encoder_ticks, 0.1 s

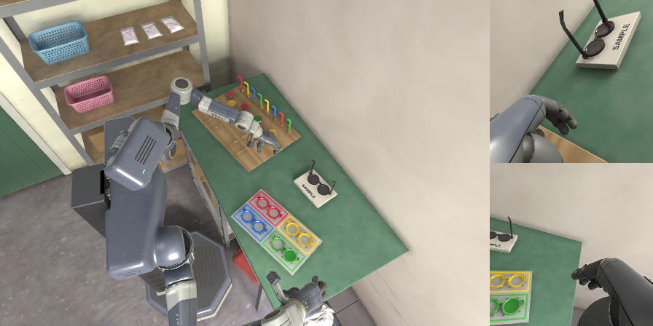R joints 89 85 -51 90 106 -89 9, 421 -396 308, 1 39 -92, 100 6 3, 96, tips 15 -12 123, 21 106 124, 4 106 125, -13 107 122, -28 104 102. L joints 62 91 -104 95 74 -42 26, 545 263 70, 0 0 -100, -96 27 0, 54, tips 15 -12 124, 23 -81 126, 7 -81 125, -10 -40 66, -22 -39 60. Torso joints 580. Base. Camera 214 -544 1274, 14 53 -83, 97 -26 0
3057,3016,1464,3077,3251,1036,2154,96,15,-12,123,21,106,124,4,106,125,-13,107,122,-28,104,102,2754,3080,870,3128,2893,1574,2339,54,15,-12,124,23,-81,126,7,-81,125,-10,-40,66,-22,-39,60,580,0,0,2048

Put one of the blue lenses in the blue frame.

3053,3029,1471,3067,3258,1030,2158,96,15,-12,123,21,106,124,4,106,125,-13,107,122,-28,104,102,2796,3101,872,3094,2916,1570,2351,54,15,-12,124,23,-81,126,7,-82,125,-10,-40,66,-21,-39,60,571,0,0,2048
